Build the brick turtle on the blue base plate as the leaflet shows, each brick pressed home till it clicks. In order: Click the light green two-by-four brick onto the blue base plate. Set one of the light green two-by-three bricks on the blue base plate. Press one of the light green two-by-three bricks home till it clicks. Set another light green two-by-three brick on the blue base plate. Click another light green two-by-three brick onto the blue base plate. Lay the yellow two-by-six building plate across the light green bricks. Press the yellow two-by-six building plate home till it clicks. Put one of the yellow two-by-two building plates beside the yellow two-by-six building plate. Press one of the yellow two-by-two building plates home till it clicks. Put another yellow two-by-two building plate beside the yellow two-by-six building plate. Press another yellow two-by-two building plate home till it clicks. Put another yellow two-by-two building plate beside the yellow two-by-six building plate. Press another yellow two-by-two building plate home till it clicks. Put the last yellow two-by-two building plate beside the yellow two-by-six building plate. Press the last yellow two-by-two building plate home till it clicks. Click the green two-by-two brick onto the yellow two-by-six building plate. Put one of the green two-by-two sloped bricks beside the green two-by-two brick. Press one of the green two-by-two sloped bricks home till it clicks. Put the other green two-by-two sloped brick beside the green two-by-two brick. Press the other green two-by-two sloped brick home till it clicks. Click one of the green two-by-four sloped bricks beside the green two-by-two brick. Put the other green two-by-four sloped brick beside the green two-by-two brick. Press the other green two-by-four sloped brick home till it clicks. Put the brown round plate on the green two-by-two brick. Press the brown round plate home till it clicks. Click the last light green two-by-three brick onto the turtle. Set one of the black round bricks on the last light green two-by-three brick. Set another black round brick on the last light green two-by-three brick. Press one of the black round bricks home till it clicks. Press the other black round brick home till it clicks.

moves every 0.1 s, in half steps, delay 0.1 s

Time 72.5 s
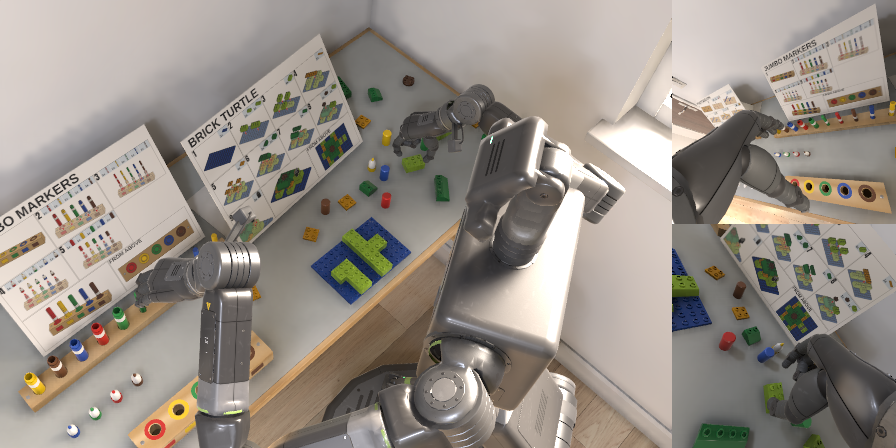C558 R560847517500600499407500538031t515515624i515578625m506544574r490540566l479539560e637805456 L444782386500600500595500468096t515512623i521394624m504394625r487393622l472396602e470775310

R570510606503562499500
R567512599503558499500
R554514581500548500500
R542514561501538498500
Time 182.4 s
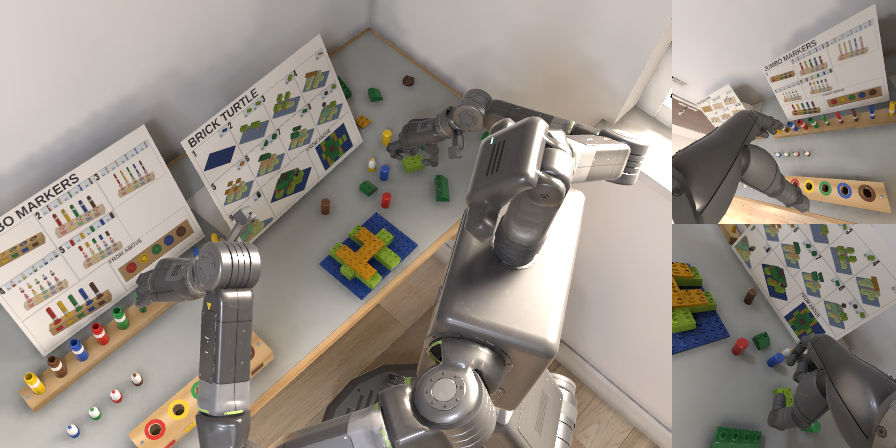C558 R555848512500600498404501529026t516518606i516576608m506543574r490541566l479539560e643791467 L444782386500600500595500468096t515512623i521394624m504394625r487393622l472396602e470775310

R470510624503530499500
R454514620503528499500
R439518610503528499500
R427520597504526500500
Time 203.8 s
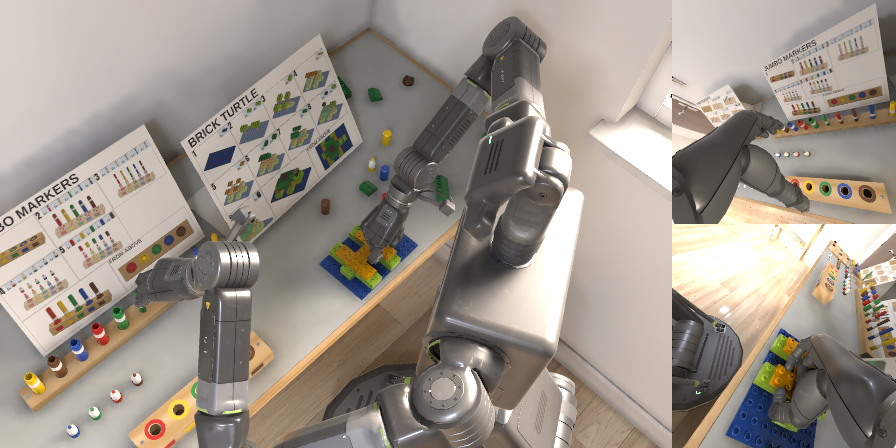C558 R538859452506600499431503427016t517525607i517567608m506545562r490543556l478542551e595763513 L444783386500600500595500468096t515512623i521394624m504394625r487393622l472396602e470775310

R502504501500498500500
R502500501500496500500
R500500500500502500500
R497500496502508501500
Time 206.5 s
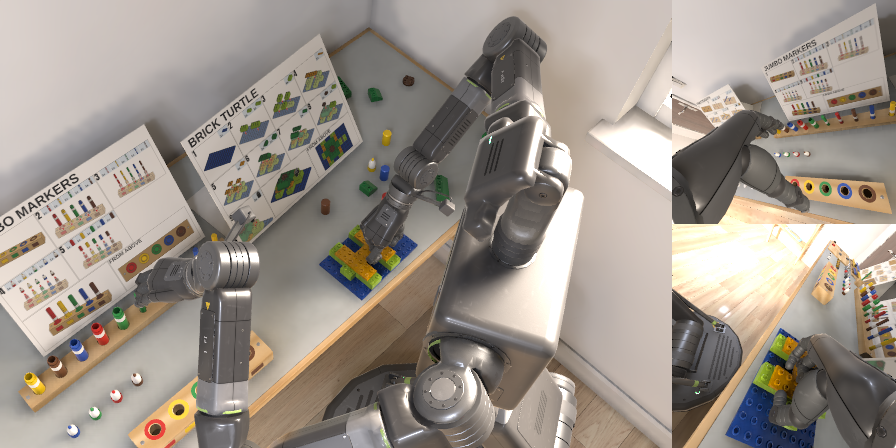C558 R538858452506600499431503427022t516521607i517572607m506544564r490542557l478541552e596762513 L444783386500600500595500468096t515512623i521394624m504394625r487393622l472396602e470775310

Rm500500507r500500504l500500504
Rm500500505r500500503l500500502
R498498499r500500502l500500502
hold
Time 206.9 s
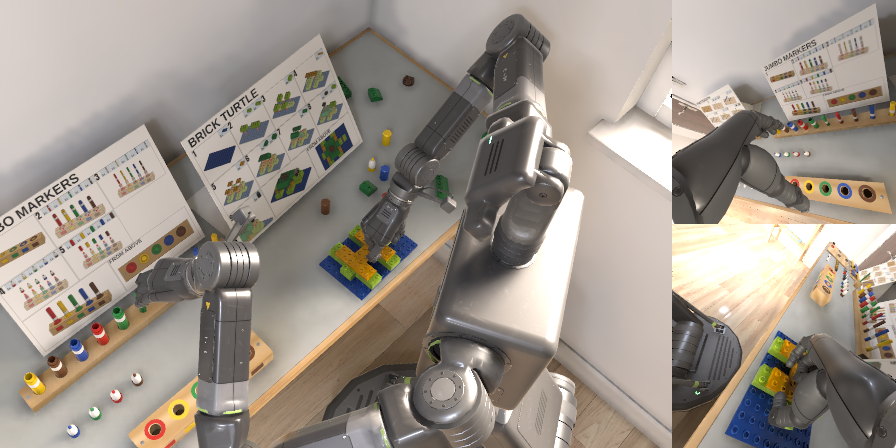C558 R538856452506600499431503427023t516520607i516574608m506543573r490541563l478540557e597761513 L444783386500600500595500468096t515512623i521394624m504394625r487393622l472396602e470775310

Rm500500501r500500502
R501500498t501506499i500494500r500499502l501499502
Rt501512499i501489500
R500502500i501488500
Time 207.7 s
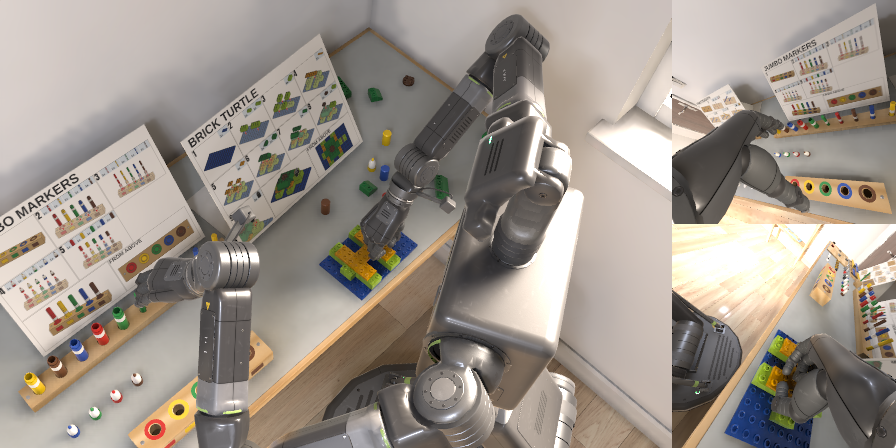C558 R538857453506600499431503427002t517534606i518559608m506543574r491540566l479539560e596762513 L444783386500600500595500468096t515512623i521394624m504394625r487393622l472396602e470775310

R501502498t500498499i501495498m500500498r500500499l500501499
R499502497t500501500i500499500m500501500r499500500l500501500
R499502497t500504500m500500501
R500504500t500502500m500500501r500500501l500500501
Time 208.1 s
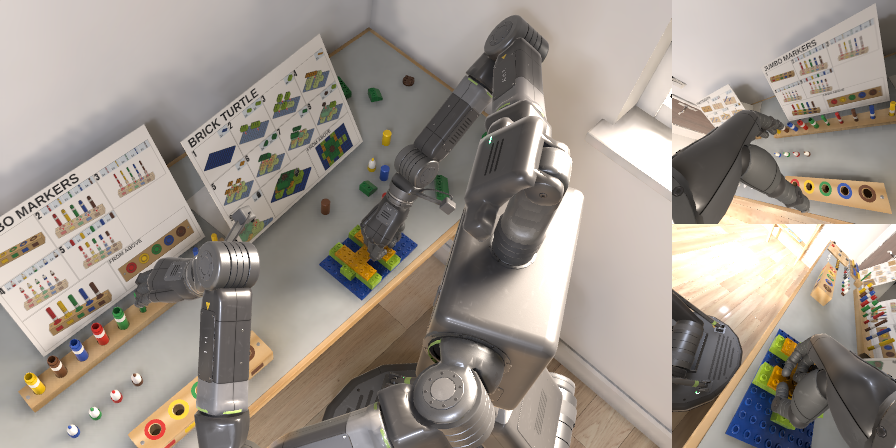C558 R538858452506600499431503427002t517534606i518557607m506544574r490540565l479540559e596762513 L444783386500600500595500468096t515512623i521394624m504394625r487393622l472396602e470775310

R500510500t500502499i500498499m500500499r500500499l500500499
R501520498t501504498i501495498m500500497r500500497l500500497e486508501
R502532501t501505497i501495498m500500497l501500497
R503532504t500502499i500497500m500500497r500500497
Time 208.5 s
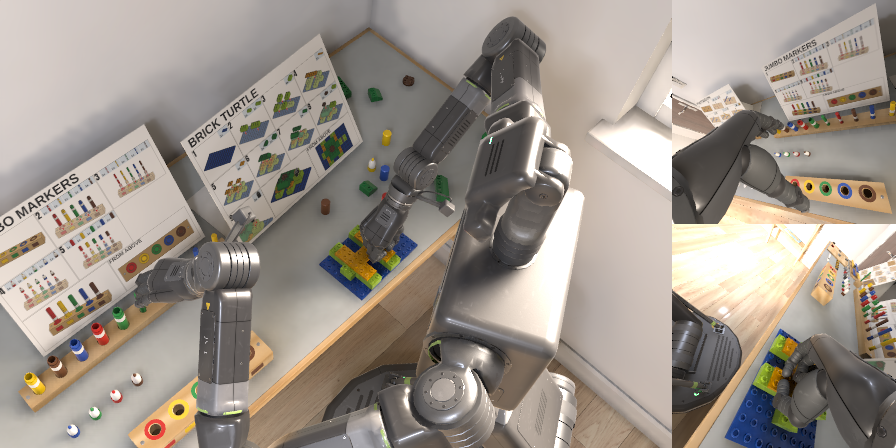C558 R537860452505600498431502427000t519538603i520553603m506543572r490540563l479540557e594763513 L444783386500600500595500468096t515512623i521394624m504394625r487393622l472396602e470775310

Ri500500502m500500497r500500497l501501498
R510524507t499498503i499501505m500500497l500500498
Rt499498503m500500497r500500497l500500498
R511512508m500500497r500501498l500500498
R511492508m500501498
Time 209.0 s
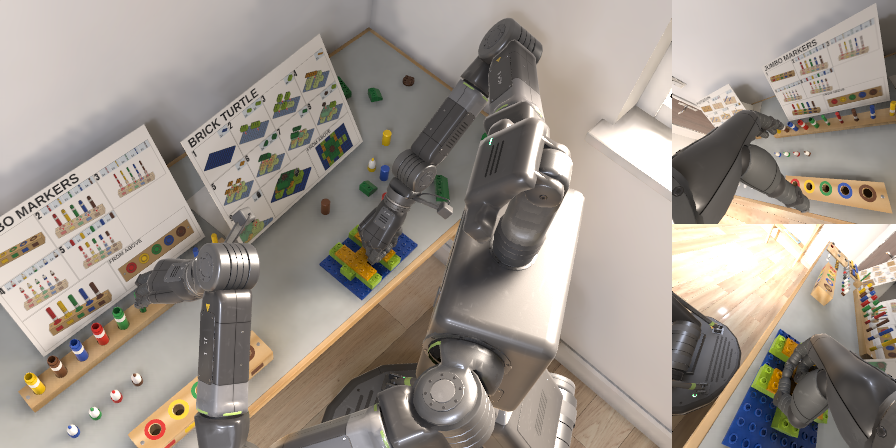C558 R537860451505600498431502428000t518538602i520551601m507543568r490540560l479540555e593764513 L444783386500600500595500468096t515512623i521394624m504394625r487393622l472396602e470775310

R510484507i499501505m500501498l500501499
R505486503i499504503r500501499l500501499
Rt500499502i499506502m500499505r500499505l500499504
Rt500499502r500499505l500499504
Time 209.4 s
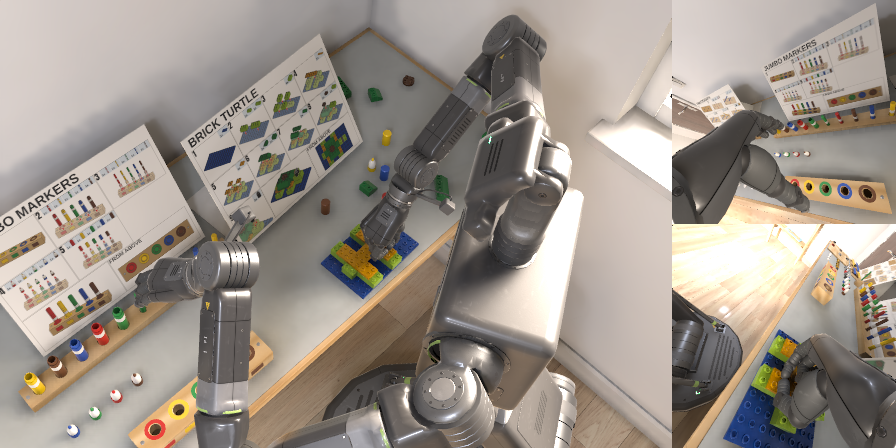C558 R538858453506600499431503428000t518537605i519554607m507544565r490541559l478541553e596762513 L444783386500600500595500468096t515512623i521394624m504394625r487393622l472396602e470775310

hold
R499496497t500497500i500503500m500500502r500500502l500500502
R498480499t500493500i499507500m500500502r500500502
R498466499m500500502r500500502l501500502
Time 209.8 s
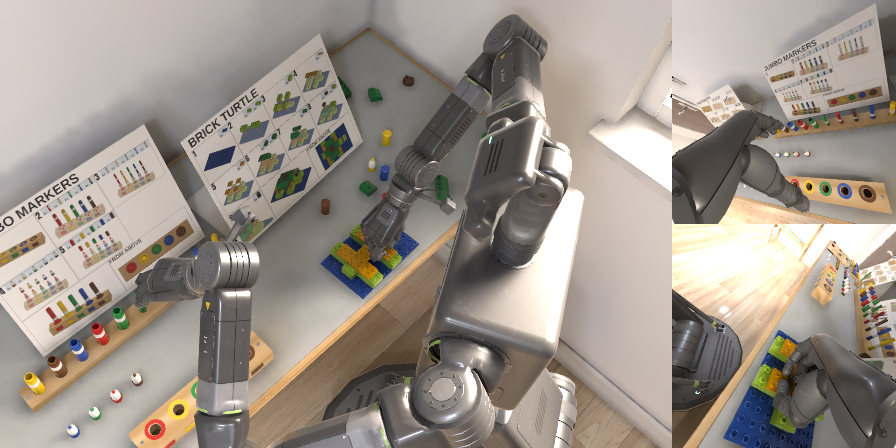C558 R538858452506600499431503427002t518535606i518559608m507543571r490540564l478540558e596761513 L444783386500600500595500468096t515512623i521394624m504394625r487393622l472396602e470775310

R501472498m500500502
R501488498m500500502
Rl500499501
hold
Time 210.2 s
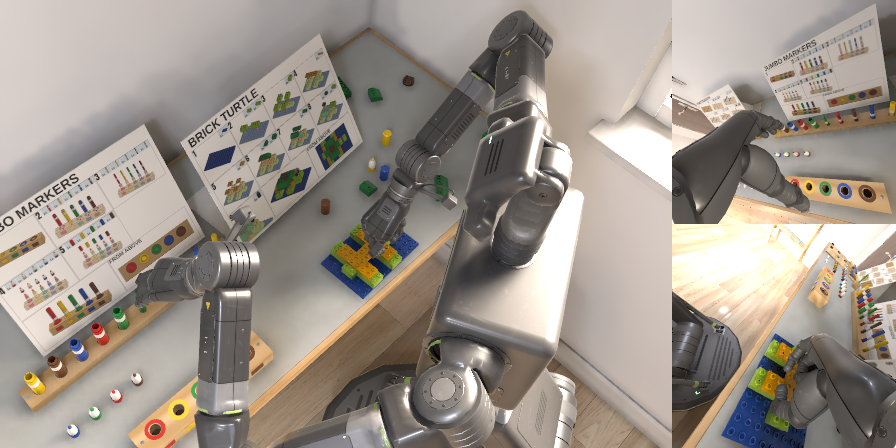C558 R538853453506600499431503427010t518529606i517565608m507543574r490540566l479540559e598759513 L444782386500600500595500468096t515512623i521394624m504394625r487393622l472396602e470775310

hold
R501490498
R501480498
hold
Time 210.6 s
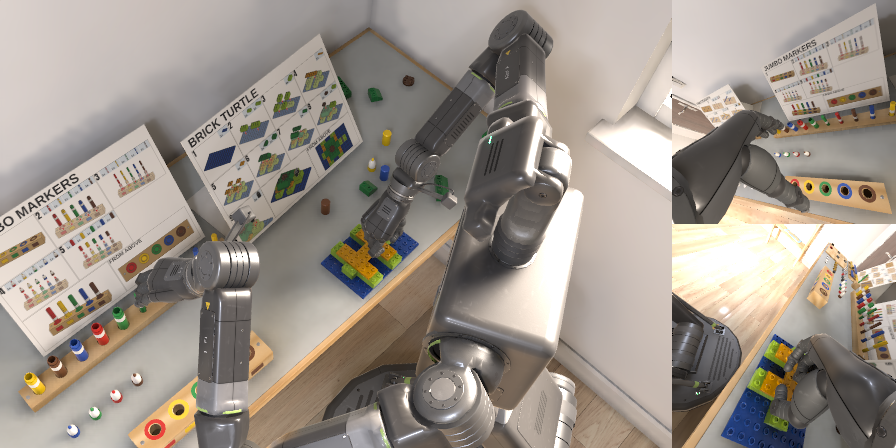C558 R538852452506600499431503427010t518529606i517565608m507543574r490540566l478539560e598758513 L444783386500600500595500468096t515512623i521394624m504394625r487393622l472396602e470775310

hold
R501498498
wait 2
Rt500499501i500501502
Rt500493509i498509511
Rt501479517i497524517
Rt500467516i498532513
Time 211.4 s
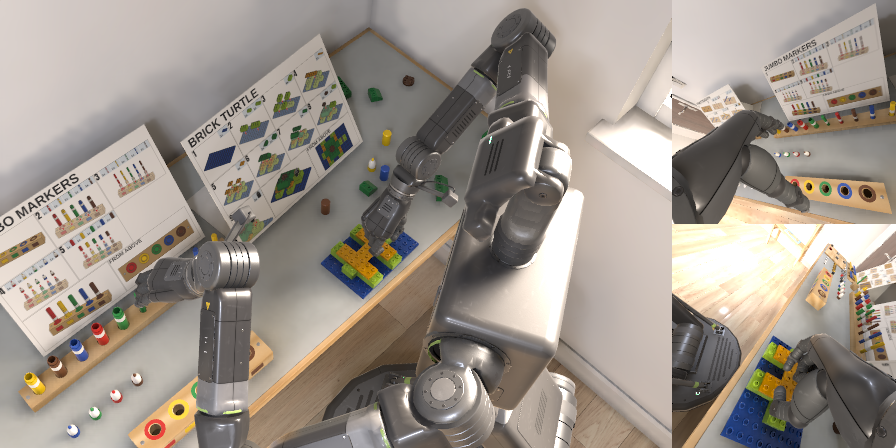C558 R538851453506600499431503427023t518521616i515576620m507543574r490540566l478539560e599758513 L444783386500600500595500468096t515512623i521394624m504394625r487393622l472396602e470775310

Rt498468508i500526505
Rt498479501
Rt498491499i501508499
Rt498496499i500504499
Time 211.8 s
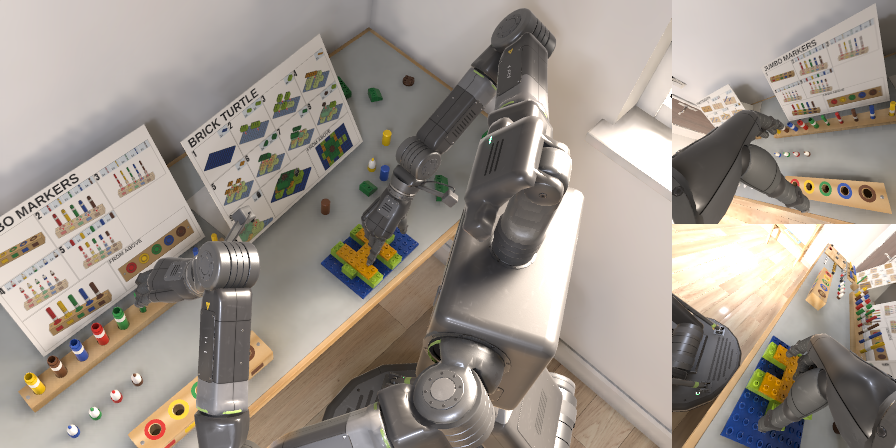C558 R538851453506600499431503427069t516489624i515603624m507543574r490540566l478539560e599758513 L444783386500600500595500468096t515512623i521394624m504394625r487393622l472396602e470775310

hold
Rt500499500
R506494506500508500500t500507501i500495501
R515486519500522500500t500512501i500489501
R529478536502540501500t500514501i500488501
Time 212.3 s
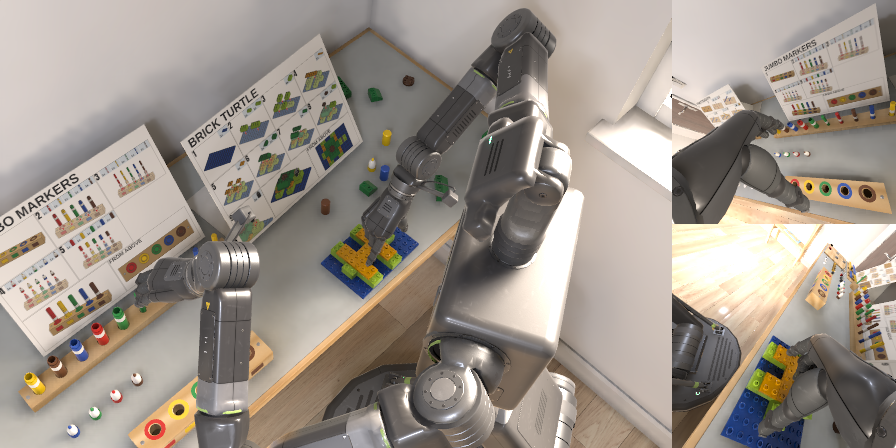C558 R539850453506600499429503430066t515490623i515601625m507543574r490540566l478539560e601756513 L444783386500600500595500468096t515512623i521394624m504394625r487393622l472396602e470775310

R542472549502556501500t500511501i500492500
R550470559502564501500i500491499
R556470564500568500500t500503498i500490499e596440456
R556472569502574501500t500508499i500490499
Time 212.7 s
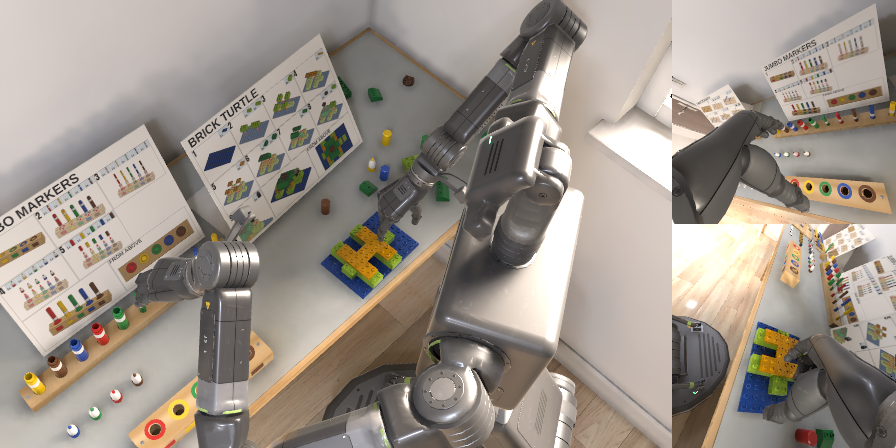C558 R547845464505600498408504462046t515504625i515587626m507543574r490540566l478539560e617743507 L444782386500600500595500468096t515512623i521394624m504394625r487393622l472396602e470775310

R558476570501576503500t500510499i500495500
R560480571501578503500t500502500i500497500l500500499
R560484571500576500500t500505500i500491500m500500499r500501499l500501498
R561486573500578500500t500502500i500498500m500501500r500501500l501500500
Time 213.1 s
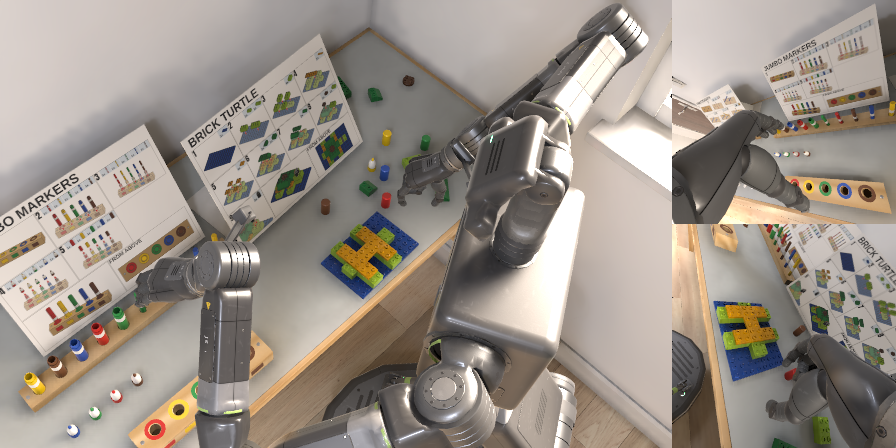C558 R559841478501600496401502514035t515511624i515580625m507543574r490540566l478539560e640739490 L444782386500600500595500468096t515512623i521394624m504394625r487393622l472396602e470775310

R560490575503576499500t500504500i500498500
R560492575503576499500i500503500r500500501
R560494575503576499500
R561498573501576498500e527516453
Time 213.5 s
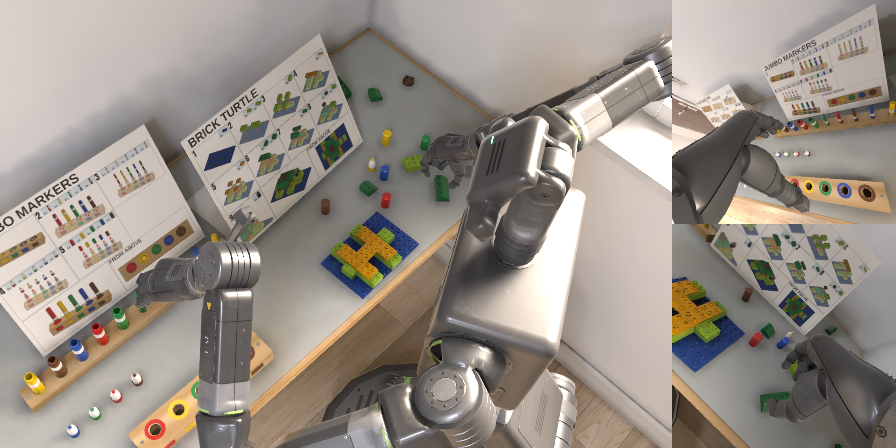C558 R570839492499600496418502557031t515514624i515577625m507544574r490541566l479539560e651741477 L444782386500600500595500468096t515512623i521394624m504394625r487393622l472396602e470775310

R559502572501576498500e507502488
R558504574502576496500e495490513
R557504576504576497500e485488528
R557508576504576497500e485504528
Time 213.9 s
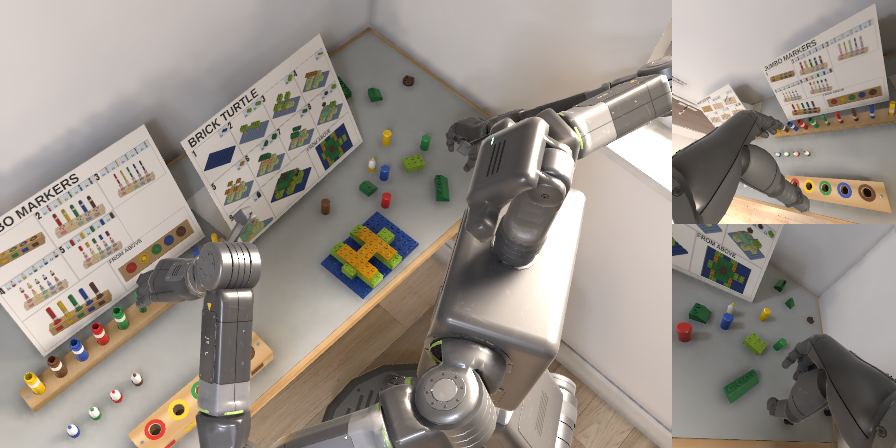C558 R584840509499600498465502594031t515515624i515578625m507544574r490540566l479539560e653741474 L444782386500600500595500468096t515512623i521394624m504394625r487393622l472396602e470775310

R558512574501576498500e488518523
R556514573501576498500
R557518571501576498500
R554522569502574496500
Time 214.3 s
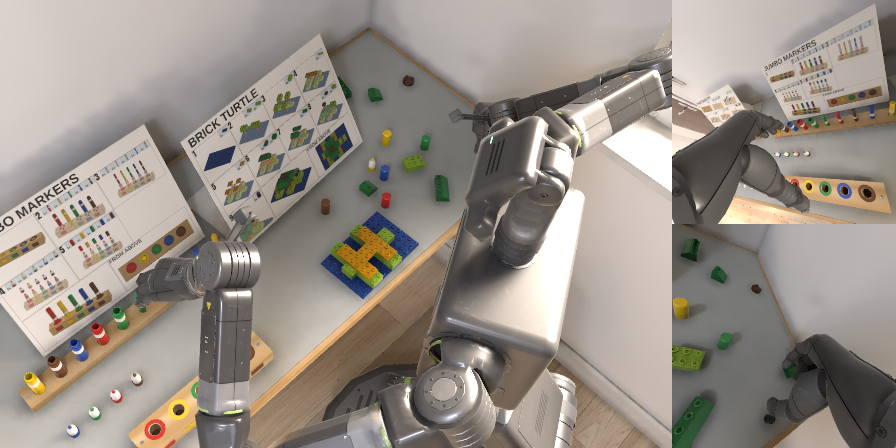C558 R596843524498600499518501598031t515515624i515578625m507544574r490540566l479539560e650746478 L444782386500600500595500468096t515512623i521394624m504394625r487393622l472396602e470775310

R549528565502570496500
R542530557501562498500
R534526543499550497500
R522520527499536497500
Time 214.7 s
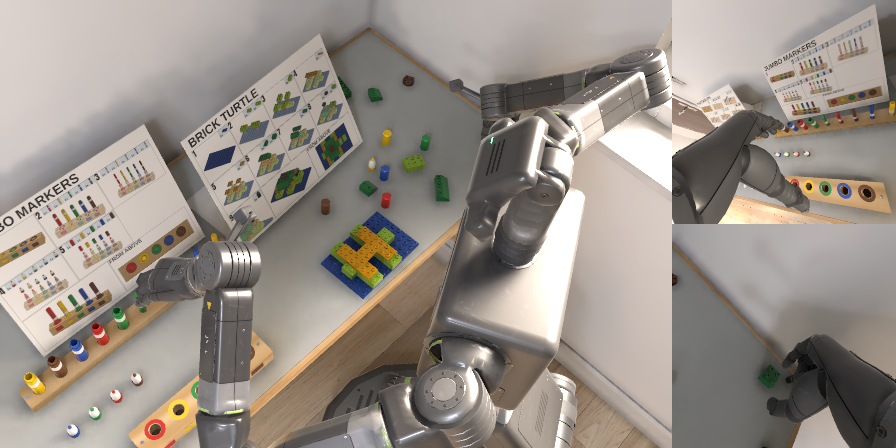C558 R605848536499600500556500583031t515515624i515578625m507544574r490540566l479539560e646752484 L444782386500600500595500468096t515512623i521394624m504394625r487393622l472396602e470775310

R510508512501518498500
hold
hold
hold
